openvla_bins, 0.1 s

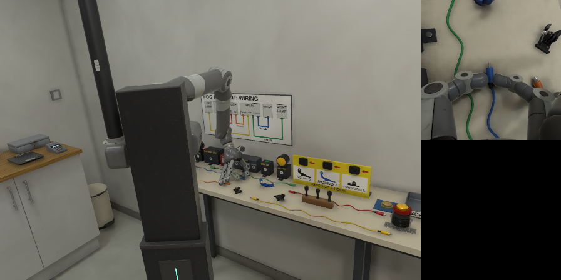R 172 208 1624, 36 91 -22, -78 17 -60, 6, tips 0 -16 158, 30 124 157, 0 13 160, -30 124 157. Base. Camera 733, -10 -94 -31

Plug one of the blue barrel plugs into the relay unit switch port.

128 127 128 128 128 128 0 128 129 128 128 127 128 128 127 128 128 127 129 128 128 128
